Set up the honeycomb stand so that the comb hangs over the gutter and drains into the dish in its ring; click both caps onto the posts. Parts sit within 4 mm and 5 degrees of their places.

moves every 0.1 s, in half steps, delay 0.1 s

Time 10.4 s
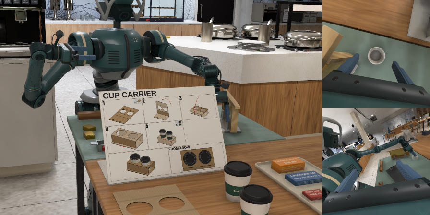C517 R426571668588507546545518412110e357627685 L562642640514592462406501467094e551597735

L507544482
L506532486
L502518494
hold
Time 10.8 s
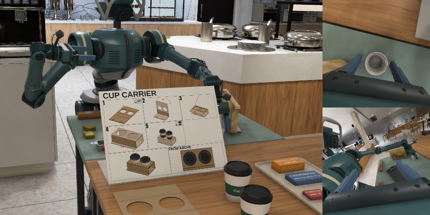C517 R426571668588507546545518412110e357627685 L563651637514592463406501467076e547599732

hold
L500500500500500500468
hold
hold
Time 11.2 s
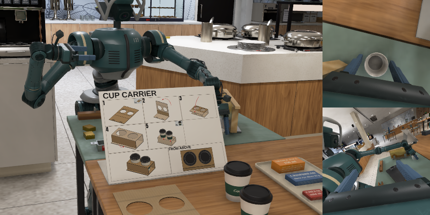C517 R426571668588507546545518412110e357627685 L563651637514592462406501467072e547599732

hold
hold
hold
hold
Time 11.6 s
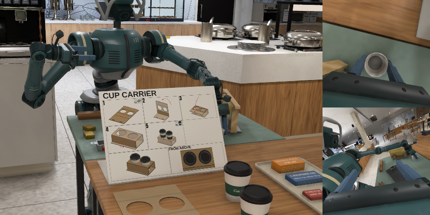C517 R426571668588507546545518412110e357627685 L563651637514592462406501467057e547599732

hold
L498480500
L490460500500504500500
L452456507500514500500
L412466514500522500500
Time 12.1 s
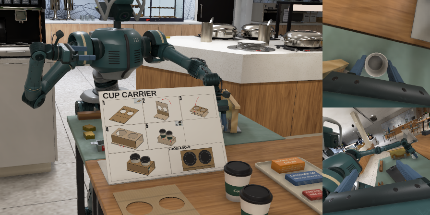C517 R426571668588507546545518412110e357627685 L559644637512592462404501472057e549597734

L390480517500526500500
L384490519502524500500
L381496521502522502500
L381496521500522502500
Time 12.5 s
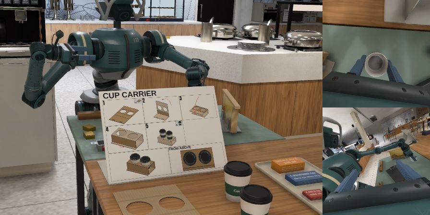C517 R426571668588507546545518412110e357627685 L534641642505592460401501489057e550600736

L381496521500520500500
L380496519502520500500
L382494519502520502500
L383494521500520502500
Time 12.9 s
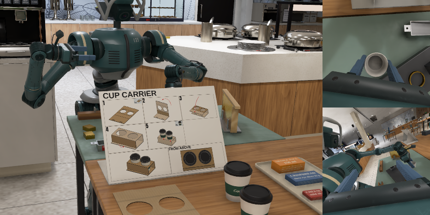C517 R426571668588507546545518412110e357627684 L508640647499592460400501504057e546602733

L383494523500520500500
L387492521500520500500
L398494519500520500500
L416498516500518500500
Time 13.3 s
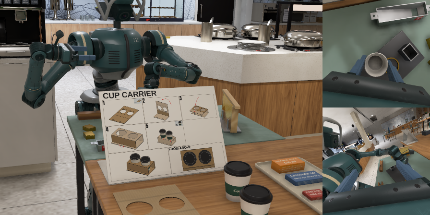C517 R426571668588507546545518412110e357627685 L484639652493592460402501519057e538603727

L440506512500514500500
L460512509500510500500
L480510505500506502500
hold
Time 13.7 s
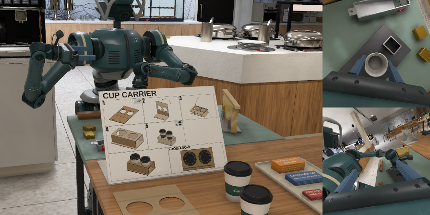C517 R426571668588507546545518412110e357627685 L474640654490591461404501527057e535604725

hold
hold
hold
L500504500
L502508500
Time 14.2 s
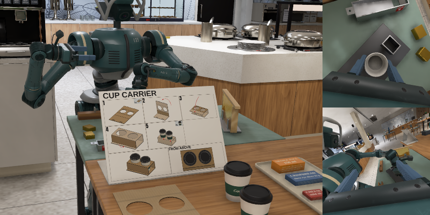C517 R426571668588507546545518412110e357627685 L474641654489591461404500527057e535605725

L502512500
L500512500502500500500
L500512500
L500510500
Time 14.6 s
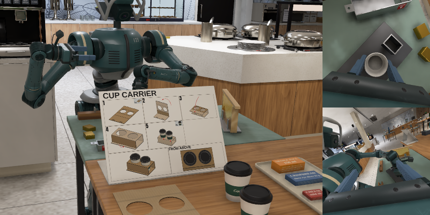C517 R426571668588507546545518412110e357627685 L474643654489592462404500527057e534606725

L500510500
L500512500
L500510500
hold
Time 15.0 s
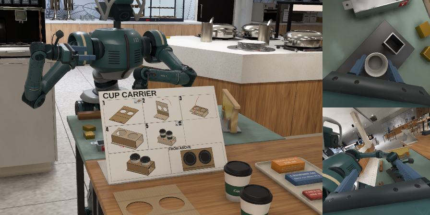C517 R426571668588507546545518412110e357627685 L474645654489592462404500527057e534606726

hold
L500502500500500500525
L500500500
hold
hold
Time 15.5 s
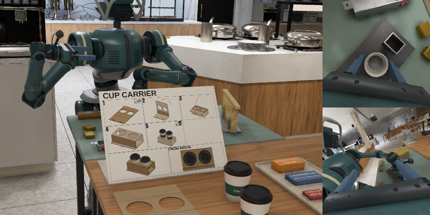C517 R426571668588507546545518412110e357627685 L474645654489592461404500527075e534607726

L500498500
hold
hold
hold
L502474510
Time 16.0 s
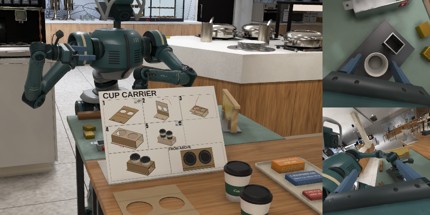C517 R426571668588507546545518412110e357627685 L474645654489592462404500527082e534606726

L503448524500502500500
L497434538496510502500
L485436550494522506494
L472454561490536510500
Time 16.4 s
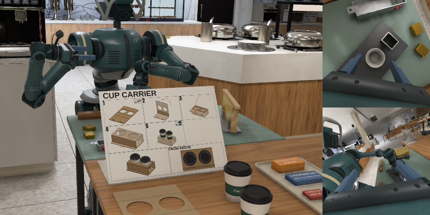C517 R426571668588507546545518412110e357627685 L474634660486591460405499532082e540603727

L460476567486546512500
L454492569486550514500
L454500571486550514500
L456508573486550514500
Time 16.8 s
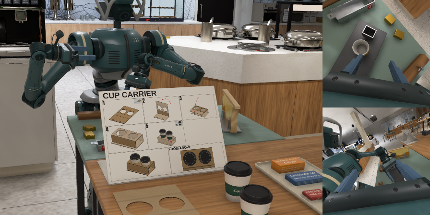C517 R426571668588507546545518412110e357627685 L466629675464584460422496563076e547607735

L456512575486548512500
L462512567488542510500e525504531
L468514557490534510500e544434513
L471514553490530510500e550366495
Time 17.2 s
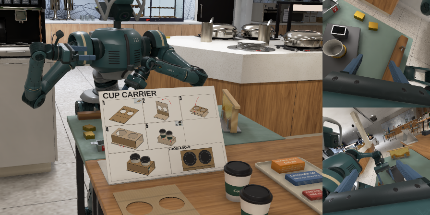C517 R426571668588507546545518412110e357627685 L457631690444577468448497585076e553604741

L474518557492528508500e532370489
L474522561494524506500e510416490
L471526549496516504500e496472488
L475526531e488498484
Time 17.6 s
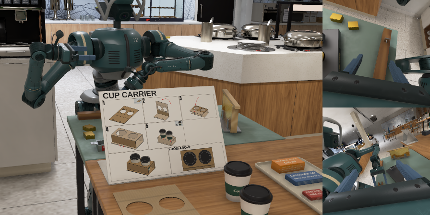C517 R426571668588507546545518412110e357627685 L450636704434571476467500594076e557586739

L484518514e488500486
hold
hold
hold
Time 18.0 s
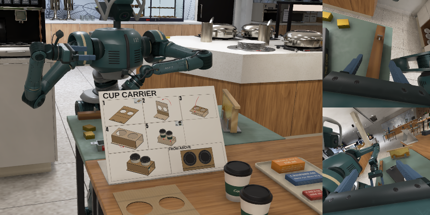C517 R426571668588507546545518412110e357627685 L448639706434571477467500594076e556586737

hold
hold
L502502500
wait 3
L480520493e481498477
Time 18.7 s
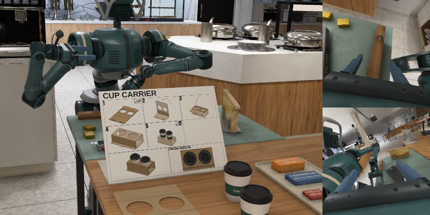C517 R426571668588507546545518412110e357627685 L448639706434571477467500594076e556586738

L460538487500502502500e459498455
L454544483e451502451
L460544485500500500482e455502457
L468536489e465514471
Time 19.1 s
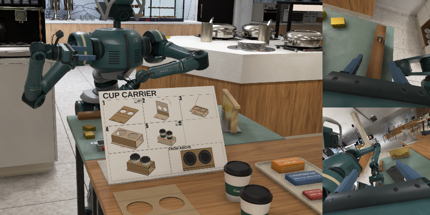C517 R426571668588507546545518412110e357627684 L440647703433571477468500595074e546586728

L476524493e478522485
L488512496e486514492
hold
hold
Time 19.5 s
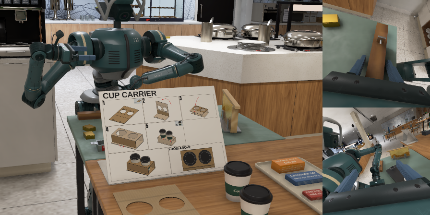C517 R426571668588507546545518412110e357627684 L436651702433571477468500595058e543589726

L500500500500500500468
L500500500
hold
hold
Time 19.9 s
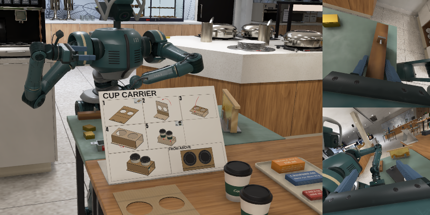C517 R426571668588507546545518412110e357627685 L436651702433571477468500595040e543589726

hold
hold
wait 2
L502480498
L502460496504496502500
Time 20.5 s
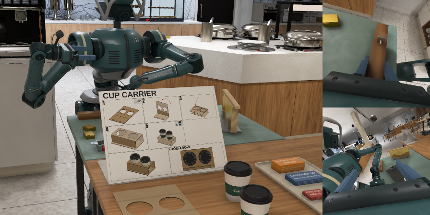C517 R426571668588507546545518412110e357627685 L436649702433571477467499594040e543588726

L506452486516480512500
L511456476531464521500
L517458468535458525500
L517460464535458523500
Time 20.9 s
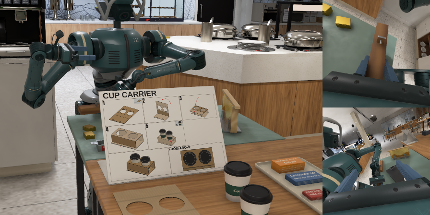C517 R426571668588507546545518412110e357627685 L439639696430567475446473580040e547585729

L517464462537458523500
L519466461537458523500
L521466459535458523500
L519466459535458525500
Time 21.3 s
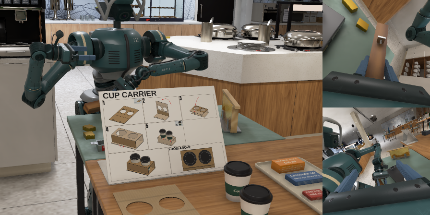C517 R426571668588507546545518412110e357627685 L442633688428563470433448552040e551587732

L521466459537458525500
L521468459537458523500
L519468459535458523500
L519470459535458523500
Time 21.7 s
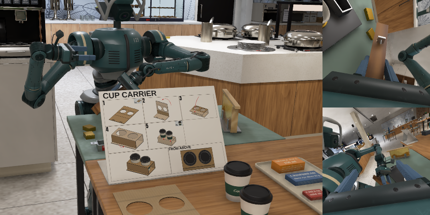C517 R426571668588507546545518412110e357627685 L446626679428560464433426512040e552589734

L521470459535458523500
L521470459537458523500
L519472461537458525500
L517472462535458523500
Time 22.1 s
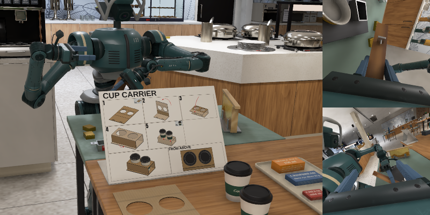C517 R426571668588507546545518412110e357627685 L451620670431558458450419470040e552589734

L519474461535458523500
L519474463535458523500
L517474464537458523500
L515474464537458523500
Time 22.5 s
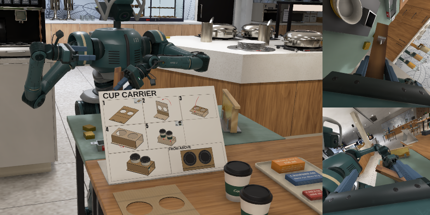C517 R426571668588507546545518412110e357627685 L455614662436560453479426436040e550588732

L515476466535456525500
L517478468535456525500
L517478468537458523500
L515478470537458523500
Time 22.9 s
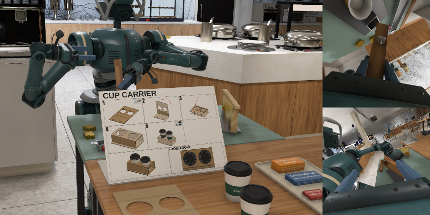C517 R426571668588507546545518412110e357627685 L458609654441563449515447417040e548586729

L511480470537458523500
L511482472537458523500
L511482474535458523500
L511484474535458523500
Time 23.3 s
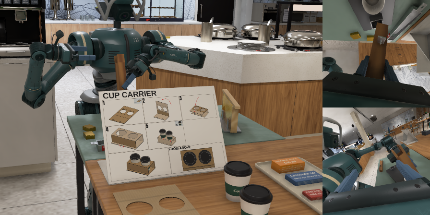C517 R426571668588507546545518412110e357627685 L461605648447568450550477416040e544583726

L507488478531462521500
L505492482524470517500
L502506484514482510500e488494490
L498516486e492498494
